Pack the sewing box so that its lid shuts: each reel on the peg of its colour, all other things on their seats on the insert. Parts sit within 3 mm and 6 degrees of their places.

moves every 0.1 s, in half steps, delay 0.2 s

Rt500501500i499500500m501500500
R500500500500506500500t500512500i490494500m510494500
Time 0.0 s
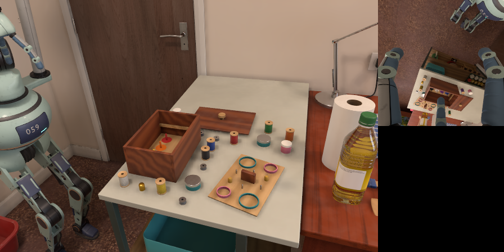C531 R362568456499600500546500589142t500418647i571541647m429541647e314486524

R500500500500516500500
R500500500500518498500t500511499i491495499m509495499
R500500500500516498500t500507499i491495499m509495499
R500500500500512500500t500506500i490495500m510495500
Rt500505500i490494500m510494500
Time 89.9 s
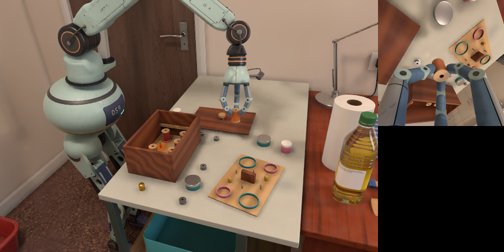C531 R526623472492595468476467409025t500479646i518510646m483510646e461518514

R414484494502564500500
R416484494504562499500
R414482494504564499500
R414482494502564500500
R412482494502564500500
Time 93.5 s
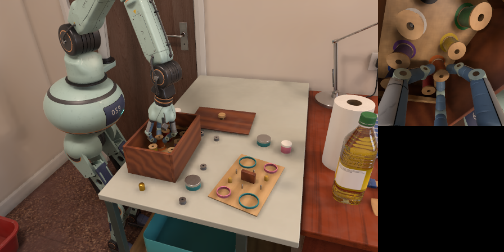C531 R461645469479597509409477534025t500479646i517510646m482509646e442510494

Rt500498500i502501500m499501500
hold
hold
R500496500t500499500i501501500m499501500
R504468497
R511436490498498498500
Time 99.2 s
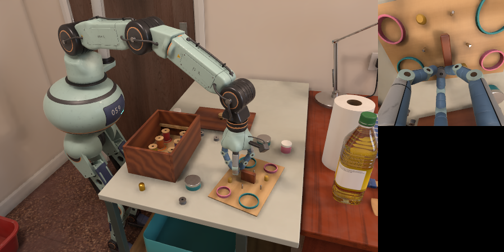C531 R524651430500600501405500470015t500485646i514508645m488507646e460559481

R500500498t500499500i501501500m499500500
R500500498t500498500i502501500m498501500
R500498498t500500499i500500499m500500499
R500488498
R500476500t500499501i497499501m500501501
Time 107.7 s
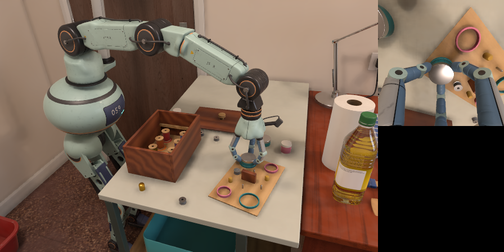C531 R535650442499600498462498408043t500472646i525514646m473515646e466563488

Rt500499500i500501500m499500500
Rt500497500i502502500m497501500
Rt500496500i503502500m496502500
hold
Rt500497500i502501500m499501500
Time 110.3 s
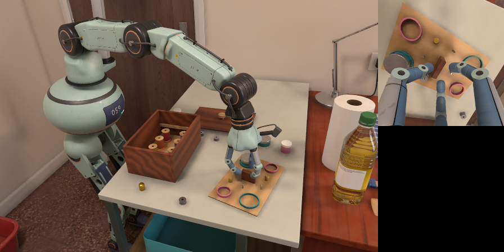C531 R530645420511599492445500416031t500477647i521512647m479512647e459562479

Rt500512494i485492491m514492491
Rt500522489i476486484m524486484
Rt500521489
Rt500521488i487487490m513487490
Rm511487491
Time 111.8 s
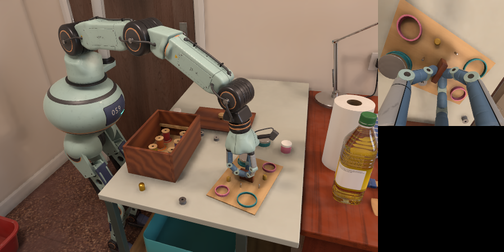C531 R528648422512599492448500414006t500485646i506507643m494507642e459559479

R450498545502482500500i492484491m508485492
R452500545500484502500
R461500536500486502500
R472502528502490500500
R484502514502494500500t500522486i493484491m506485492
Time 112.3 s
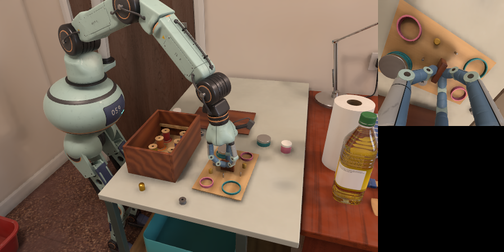C531 R515648434513599494462500407006t500484646i506506643m494506643e455537483

hold
Rt500523486i494483492
Ri495484492m505485493
hold
hold
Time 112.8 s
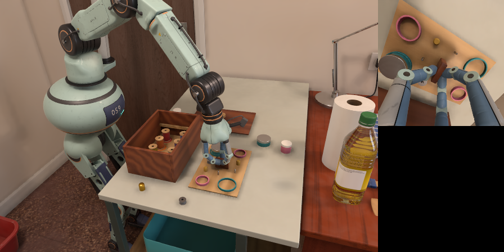C531 R512648437514599496466501406006t500484646i506506643m494506642e453533484

R500498500i496483493m504484494
hold
hold
Rt500521489i484489487m515489487
hold
hold
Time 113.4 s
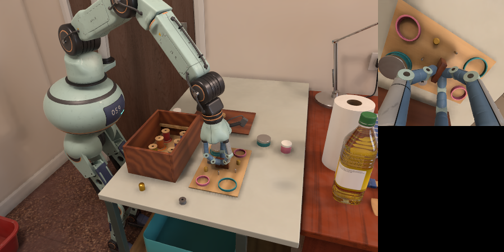C531 R512648437514599496466501406006t500484646i506506643m494506643e453533484

R500500500
Rt500515492i489490491m511491491
R500502500t500505498i496496498m504497498
Rt500499500i501500500m499500500
Rt500497500i503501500m497501500
Rt500496500i503502500m497502500
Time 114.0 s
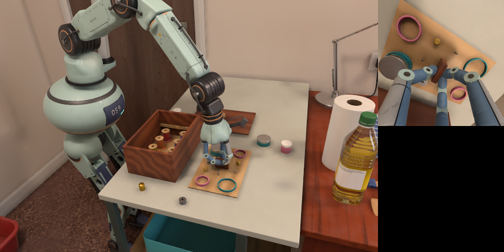C531 R512648437514599496466501406008t500484646i506507643m494507643e453533484

hold
Ri502501500
Ri505501502m495501502
R500494500t500496500i511504503m490503503
R495470497t500495500i511504503m489504503
R488446488500500502500i509503502m491503502
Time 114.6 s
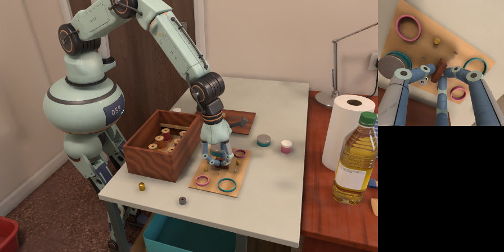C531 R512648437514599496466501406016t500479646i510509643m490509643e453533484

R471446466501498504500
R452458444501498508500m497501501
R440484432503498510500
R437508428503498508500i501500500
R435526426501498508500
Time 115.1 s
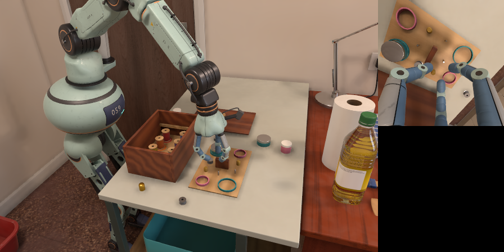C531 R506637430511599496467500406034t500474646i521513646m479512646e449527483

R437530428501498510500
R440532434501498510500
R443532437501498508500
R455524452501498506500
R471516468
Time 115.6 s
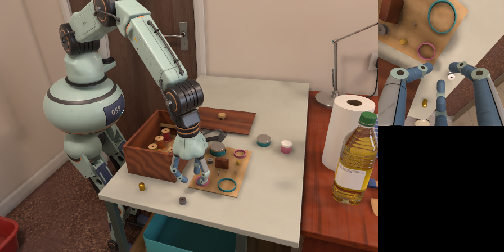C531 R489643411503600499469500405035t500474646i522513646m478513647e443537471

R486508484
hold
hold
hold
R500516500500498500500
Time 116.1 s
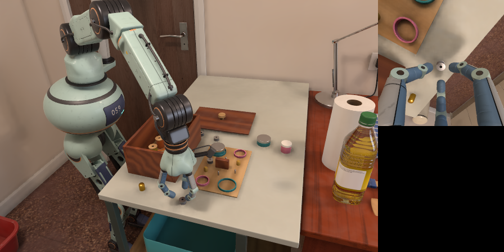C531 R482647403500600500469500405035t500474646i522513646m478513647e440543466

R500530500502498502500t500504500i496498500m504497500
R500532500
R500526500500500500500t500504500m504497500
R500516502t500504500i496498500m504498500
R500506500t500504500i496498500m504498500
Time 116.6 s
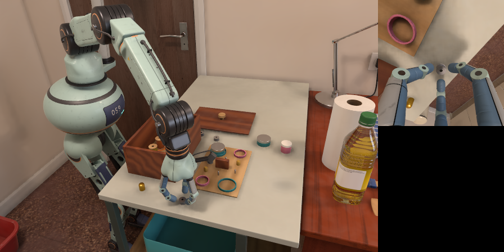C531 R482651403499600501470500405030t500477646i520511646m480511647e441547465

Rt500504500i496498500m505498500
Rt500504500i496498500m505498500
Rt500504500i496498500m505497500
Rt500502499i497498498m503498498
R502498502t500508496i489494494m511493493
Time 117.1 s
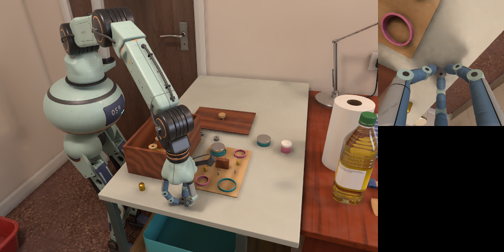C531 R482654403499600500470500405020t500482646i516509646m485509647e441548465

R518482512t500513493i482490489m518489488
R536466523t500515492i480489488m520489487
R554466537m518489488
R569474547i481490489
R578480552
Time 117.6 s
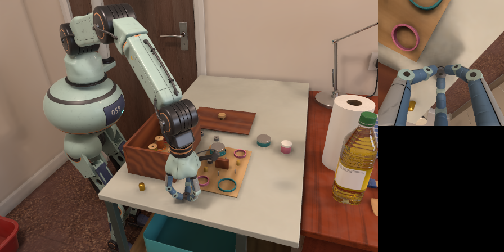C531 R486650405500600500470500405015t500484646i514508646m488508646e442545467

R581484555m518489489
R583486555500500498500
R580488553
R576490550
R569490547
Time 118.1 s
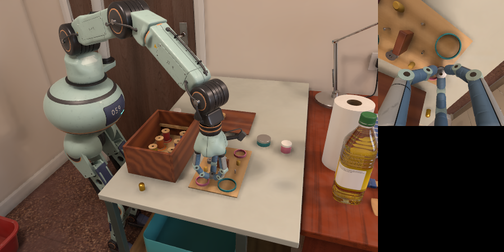C531 R506644419500600500470500405015t500484646i514507646m488508646e452545476

R554494537
R538496525
R518498512
hold
hold
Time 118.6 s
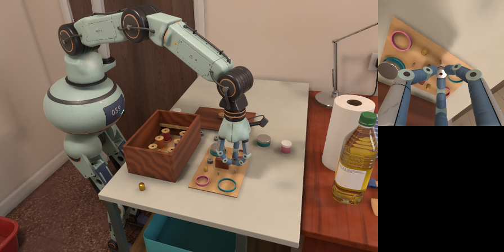C531 R522642430500600500470500405015t500484646i514507646m488508646e459551482

hold
R499514496
R497528496
R497532496
R498528498
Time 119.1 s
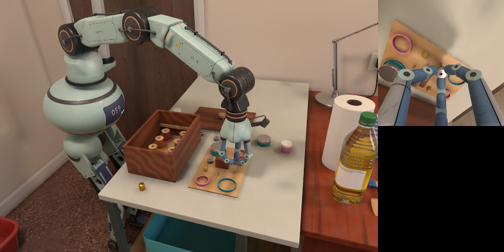C531 R523643430500600500470500405015t500484646i514507646m488508646e459552482

R498526500i481491488m517488489
R500520500
R500510500
hold
R500502500
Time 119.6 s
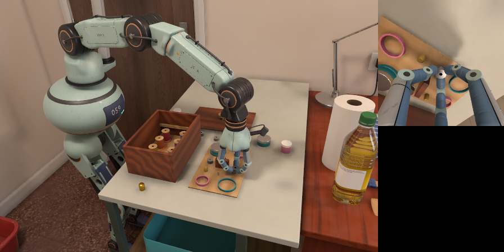C531 R523650430500600500470500405015t500484646i513508645m487507646e460557481

hold
Rt500511494i486493492m514492492
R500500500t500504499i495497498m505497498
Rt500499500i501500500m499500500
R500498500t500498500i501501500m498501500
R500496502t500500499i499500500m500500499
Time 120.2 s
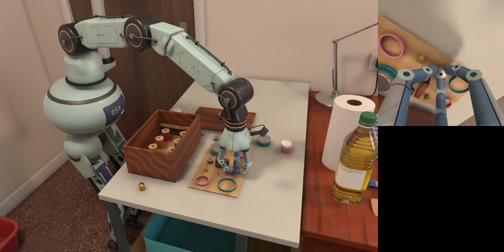C531 R523650430500600500470500405016t500483646i514508646m487507646e460557481

R502486500
R502478500t500503501i501501501m500501501
R500480500m499501501
R500488500t500503501
Rt500505500
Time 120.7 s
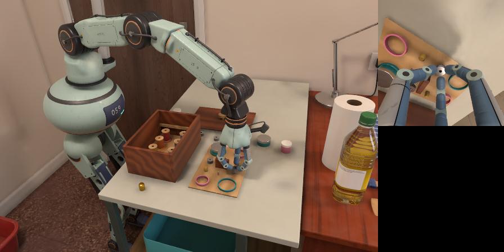C531 R523647430500600500470500405018t500483646i515509646m485509646e460555481

R500500500t500504499i495497498m506497498
R498504500t500509495i486492493m514492493
R500506500t500501500i496497500m504497500
R500514500i499499502m501499502
R500520500t500497502i503501502m497501502
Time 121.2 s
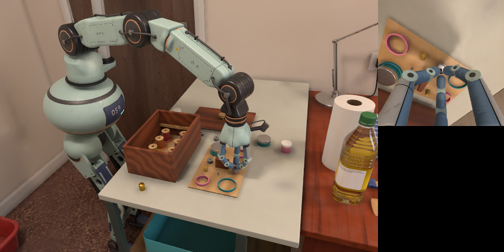C531 R523647430500600500470500405003t500491644i509505644m492505644e460554481

R500522500t500507497i492495496m508495496
R500522500t500514493i485491490m515491490
R500516500t500514493i485492490m515492490
Rt500511494i489494492m512494492
Rt500496502i504502503m495503503
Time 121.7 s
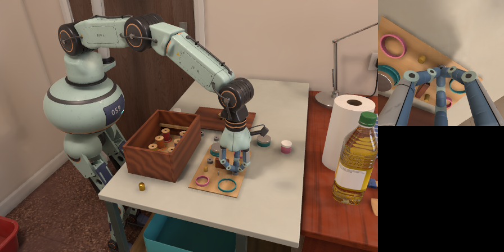C531 R523650430500600500470500405000t500492645i505503643m495503643e460557481

hold
R500506500t500492502i507504503m493504503
R500496500t500492503
R500478502t500488502i510506503m490505503
R499452508500498500500t500486500i516509502m484509502
R495436523500496500500t500490499i512507501m488507501
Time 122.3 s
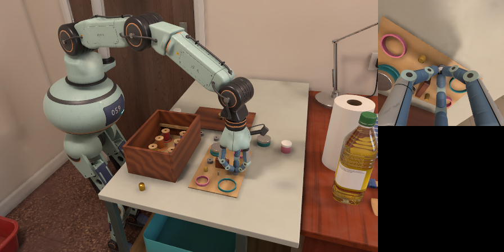C531 R523650430500600500470500405010t500485647i510506645m490506646e460556481

R488442554500490500500t500495499i507504500m493504500
R482458583500484500500
R478484600500480502500
R477508606500480502500
R476522604502480502500
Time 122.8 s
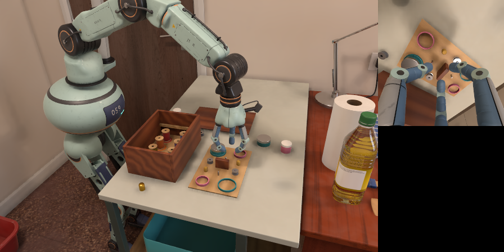C531 R520637444501600499479500402036t500474647i522513647m478513647e458536488

R476528604502480502500
R478530600500480500500
R481530592500482500500
R484528571502486502500
R490526546502490502500
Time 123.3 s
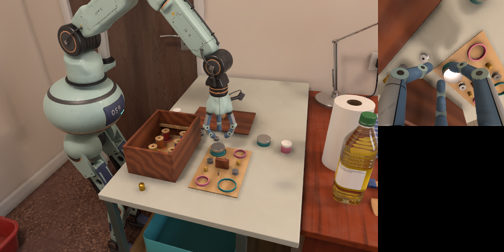C531 R514643472500600499498499400036t500474647i522513647m478513647e458522501

R495516521
hold
hold
R500514498
R502526500500500498500t500505500i495497500m505497500
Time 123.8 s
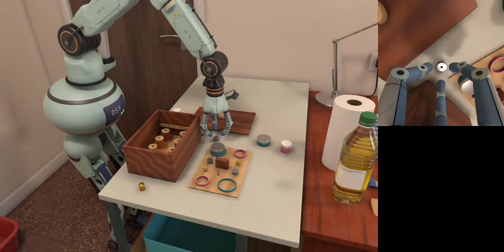C531 R512648480500600500504500400036t500474647i522513647m478513647e459521505

R502528500
R502522500t500505500
R500514500t500505500i495497500m505497500
Rt500505500i495497500m505497500
Rt500505500i495497500m505497500
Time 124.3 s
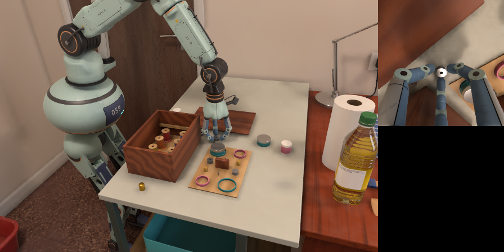C531 R512653480500600500504500400025t500479647i518510647m482510647e461525504

Rt500505500i495497500m505497500
Rt500503498i495497497m505497497
Rt500509495i488493492m512493492
R502498498t500514492i481489487m519489487
R502476488500504500500t500516492i480489487m520489487
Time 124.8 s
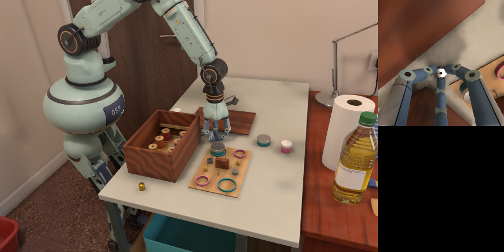C531 R512653480501600500504500400017t500483647i514508647m486508647e461525504

R505454475500510500500m519489488
R507450451500518500500
R510462428500526502500
R514476413500532502500
R514488413500532500500
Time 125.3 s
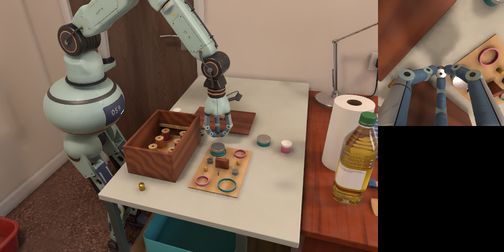C531 R513645472501600500494500400015t500484646i513507646m487508646e459522503

R512496415500532500500
R511498424500528500500
R510500442500522500500
R506500459500516500500
R503502479
